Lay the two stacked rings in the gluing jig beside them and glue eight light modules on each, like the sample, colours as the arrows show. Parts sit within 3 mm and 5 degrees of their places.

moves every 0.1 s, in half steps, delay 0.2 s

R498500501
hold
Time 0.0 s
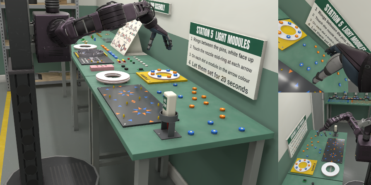C520 R525568604500600500593500537081t513490603i518589604m503590605r489590602l476588586e477527533

Ri501500500r500491501l500498501
Rm501500500r500464495l502480506
Ri502500500m502500500r502446473l505455497
Rr502455456l506448474
Rl504465460
hold
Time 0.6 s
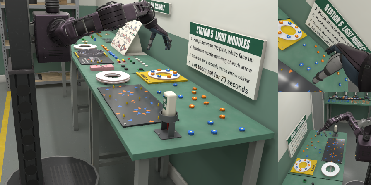C520 R525568604500600500593500537081t513490603i519589604m504590605r489555597l478568591e477527533

Rl500499486
Rt500501500i500499500m500499500r500501495l500501495
R493504511500498500500t500512501i500492501m500488500
R484514525500494500500
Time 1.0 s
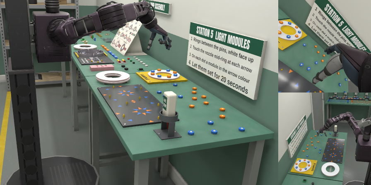C520 R525568604500600500593500537081t513489603i520589604m505590605r491533559l482532552e477527533

R471528545500488500500t500508501i500493501m500490500r500500499
R459540562500484500500t500503500i500495500
R452548575500480500500t500505500i500497500m500498500
R448552582500480500500t500511501i500496501m500496500r500500498l501500498e531498551
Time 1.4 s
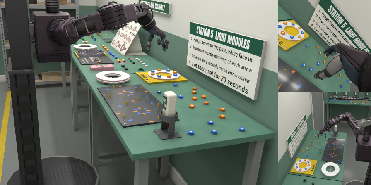C520 R522571609500600500591500541067t513500604i520581605m505578605r491534555l482533550e478527535

R446554582500480500500t499500500i500499500m501500500r500499500l501500500e533498561
R445556584500478500500t500497500m500501500e534504566
R446556582500478500500r500500501l500500501e534510566
R446554582502478500500e532516573
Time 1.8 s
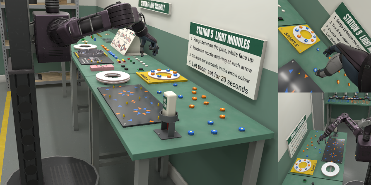C520 R512581625500600500585500553056t513507605i520577606m505575605r491534554l482533549e485526545

R446552582502478500500
R449550578500480500500
R456544566500482500500
R465534551502486500500
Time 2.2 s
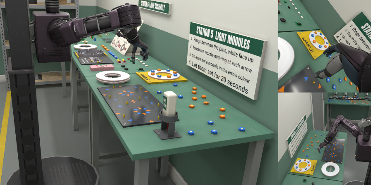C520 R502592641500600500575500566063t513502605i520577605m505577605r491534556l482533550e491529561

R478520532502492500500
hold
hold
hold
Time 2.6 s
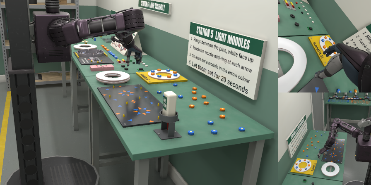C520 R495600652499600500569500573063t513502605i520577605m505577605r491534556l482533550e495534572

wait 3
R498498501
hold
hold
R498500501
B496497495
B485491483
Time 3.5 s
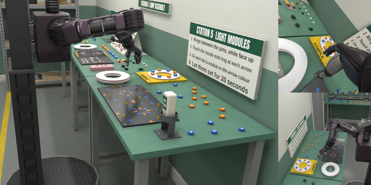C520 R494600652499600500569500573063t513502605i520577605m505577605r491534556l482533550e495534572

B471483469
R491494494500500498500 B460477457
B455474451
B457474452
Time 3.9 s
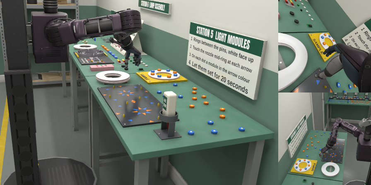C520 R493600642499600500572501569063t513502605i520577605m505577605r491534556l482533550e488534561

R503502505 B463478458
B473485470
B487493486
hold
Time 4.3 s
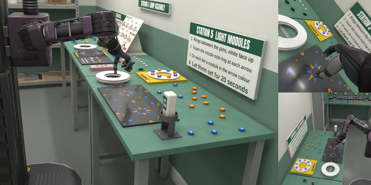C520 R481599609500600500581500558063t513502605i520577605m505577605r491534556l482533550e467534531

hold
hold
hold
hold
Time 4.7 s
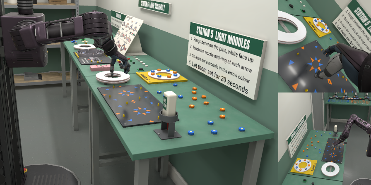C520 R479600605500600500583500556063t513502605i520577605m505577605r491534556l482533550e462534527

hold
hold
R490504514500496500500
R479510530500490500500
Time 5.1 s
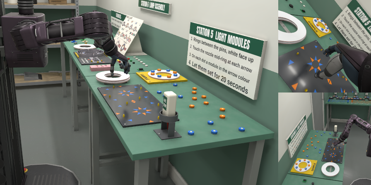C520 R479600604500600500583500556063t513502605i520577605m505577605r491534556l482533550e462534526

R466518549500482500500
R458524564500478500500
R450530574500474500500e516520572
R446532580500474500500e514522579
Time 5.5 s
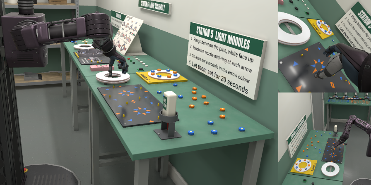C520 R476602609500600500579500562063t513502605i520577605m505577605r491534556l482533550e464536531

R446532582500472500500e510524578
R446532582500472500500e506526578
R450532574500474498500e501526574
R453532569502476499500
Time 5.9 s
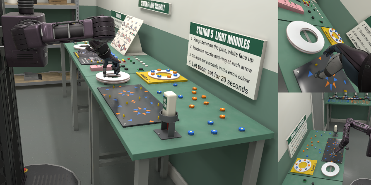C520 R466608625500600499566501575063t513502605i520577605m505577605r491534556l482533550e467540546

R463530553502482500500
R475526535500488500500
R488516516500494500500
hold
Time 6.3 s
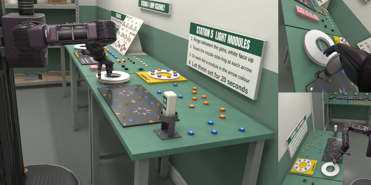C520 R457615639500600500553500585063t513502605i520577605m505577605r491534556l482533550e467546559

hold
hold
hold
R498502501
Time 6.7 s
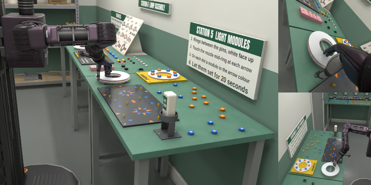C520 R455617641500600500550500586063t513502605i520577605m505577605r491534556l482533550e467547561

R496506501
R496508499
R496510499
R498500501
hold
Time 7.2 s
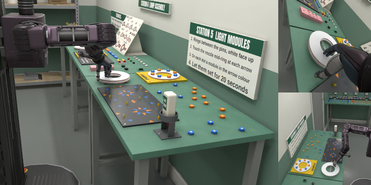C520 R455617641500600500551500586063t513502605i520577605m505577605r491534556l482533550e467548562

R500498502
hold
hold
hold
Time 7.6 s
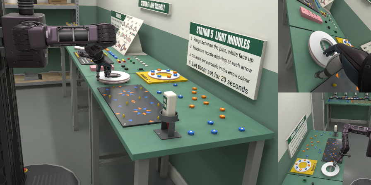C520 R455617641500600500551500586063t513502605i520577605m505577605r491534556l482533550e467548562

R501496504
R505494512
R511498521
R514504528
R511510523
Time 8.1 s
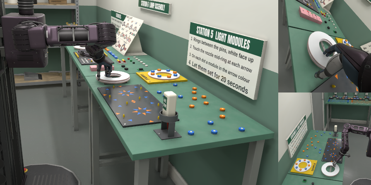C520 R456617642500600500551500586063t513502605i520577605m505577605r491534556l482533550e467548562

R505514514
R501514504
R498510500
hold
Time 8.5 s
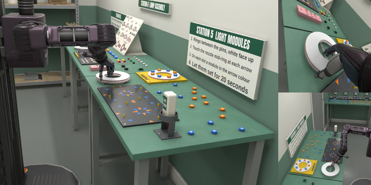C520 R458619646500600500551500586063t513502605i520577605m505577605r491534556l482533550e466549565

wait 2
Rt500511500i500489500m500488500
hold
Rt500511500i500489500m500488500
Rt500498500i500496500
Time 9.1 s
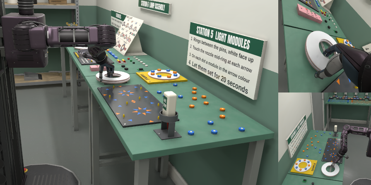C520 R458620646500600500551500586060t513503605i520575606m505576605r491534556l482533550e466550565

Rt500503500i500499500m500499500
Rt501511499i500497500m500497499r500500498l500500498
Rt501519497i500494499m500495498
Rm500493498r500500497l501500498
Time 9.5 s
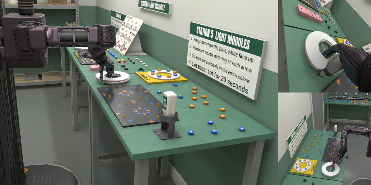C520 R458620646500600500551500586046t512507605i520567606m505566606r491534556l482533550e466550565

Rt501517497i499490498m500490497l501501498
Ri499489499r500500498
Rm499490498r500500498l500500498
Rt501517498r500500498l500500498
hold
Rr500500498l500500498
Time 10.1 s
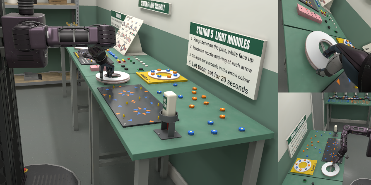C520 R458620646500600500551500586043t513510604i519567606m505566605r492534551l482534546e466550565

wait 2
R498486501t501519497m500492498r500501498l500501499
R500472498
R507464477
R517466453e506464450
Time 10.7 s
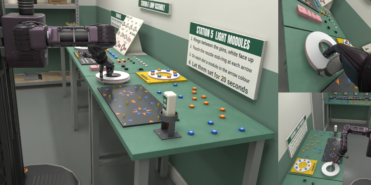C520 R458618646500600500551500586043t513510605i519566606m505565605r492534548l482534544e466550565

R527474428e507468426
R533486413e505480409
R537494404e500484397
R536498402e492486402
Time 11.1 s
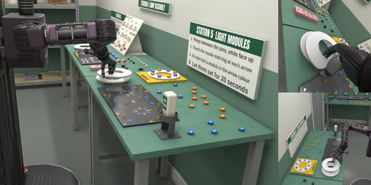C520 R462612635500600500551500586043t513510604i519566606m506565605r492534548l482535543e467544556

R536500402e486486402
R537500404e480488403
R537502404e474488410
R537504406e470488417
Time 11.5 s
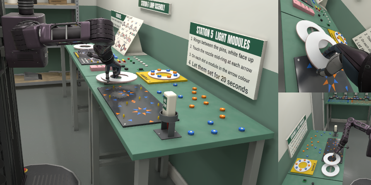C520 R470612615500600500550500586043t513510604i519566606m506565605r492534548l482535543e466541536

R533514413e470496425
R528528424e475508441
R519536447e484518461
R510536474e495522485
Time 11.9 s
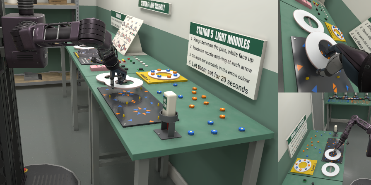C520 R477614596500600500550500586043t513510604i519566606m506565605r492534548l482535543e460539518

R504524493
hold
hold
R498498501500500498500
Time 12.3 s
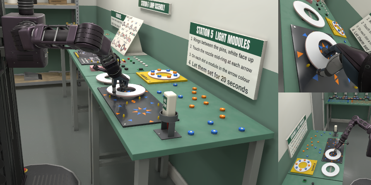C520 R479621591500600500550500586043t513510604i519566606m506565605r492534548l482535543e458543513

hold
hold
hold
R500500502
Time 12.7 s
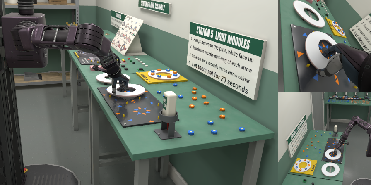C520 R479620591500600500550500586043t513510604i519566606m506565605r492534548l482535543e458543513

R500502502
R500506502
R500510502
R500512502
R498512501
R498508501
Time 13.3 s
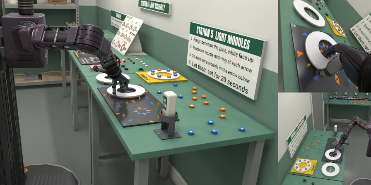C520 R480622591500600500550500586043t513510604i519566606m506565605r492534548l482535543e459544513

hold
R500498502t501518497i500492498r500501499l500501499
hold
R498500501
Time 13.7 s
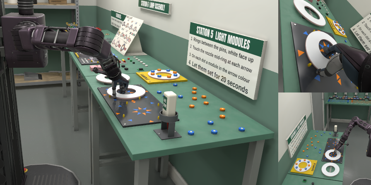C520 R480623591501600500550499586043t513510604i519566606m506565605r492534548l482535543e459546513

hold
hold
hold
Rt501512499i500494500m499495499r500501500
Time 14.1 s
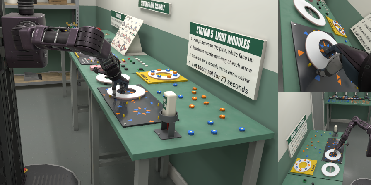C520 R480623591500600500551500586043t513510604i520566605m506565605r492535547l481536543e459546513

R500498500t500503500i500499500m500499500r500501500
Rt500498500i500502500m500501500r500499500
Rt500496500i500504500m500503500r500499500
Rt500494500i500506500m500508500r500499501l500500501
Rt500491500i500509500m500511500r500500503l500499503
Rt500495500m500509500r500499503l501498504
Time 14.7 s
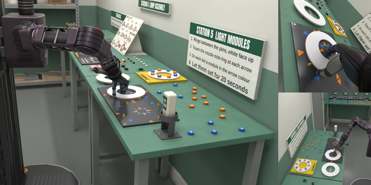C520 R480623590500600500550500586048t513508605i520568605m506567605r492535547l481536543e459546513

R498498501i500504500m500504500r500499505l501497504
R498490501l501499504
R497480503l500499503
R496468509r500500502l500500502
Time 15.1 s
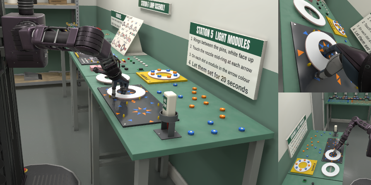C520 R480623591500600500550500586064t513501605i520577605m506577605r492534550l482534546e459545513

R491462520
R480462549r500500502l500500501
R469468577
R463480596e531498577
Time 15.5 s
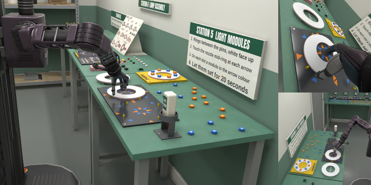C520 R479618592500600500550500586063t512501605i520577605m506577605r492534554l482533549e459542514

R459492603e532504592
R457498605
R457500605500500500500
R459500603
